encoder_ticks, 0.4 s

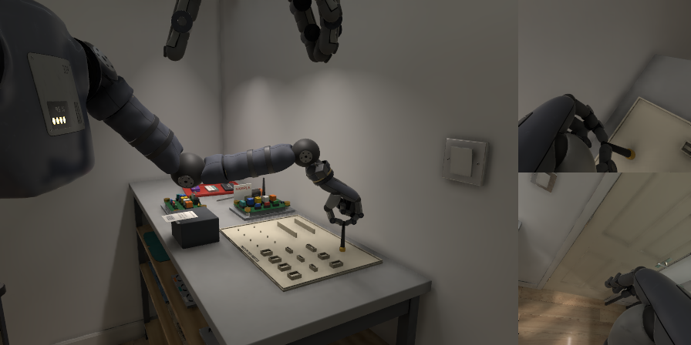R joints 118 73 -77 132 91 -95 58, 400 -270 454, 0 0 -100, 100 0 0, 96, tips 15 -12 123, 21 106 124, 4 106 125, -13 107 122, -28 104 102. L joints 35 23 -19 74 24 -66 11, 668 289 75, 0 0 -100, -100 1 0, 0, tips 18 -36 106, 19 -54 108, 7 -45 63, -10 -43 56, -22 -42 51. Torso joints 820. Base. Camera 390 -574 414, 6 97 -21, 100 -6 0
3393,2883,1171,3544,3085,967,2707,96,15,-12,123,21,106,124,4,106,125,-13,107,122,-28,104,102,2444,2314,1835,2892,2316,1298,2171,0,18,-36,106,19,-54,108,7,-45,63,-10,-43,56,-22,-42,51,820,0,0,2048

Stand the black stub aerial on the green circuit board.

3394,2882,1172,3546,3086,965,2709,96,15,-12,123,21,106,124,4,106,125,-13,107,122,-28,104,102,2416,2351,1865,2999,2309,1217,2224,0,19,-42,103,20,-48,104,7,-45,63,-11,-44,55,-21,-41,51,820,0,0,2048
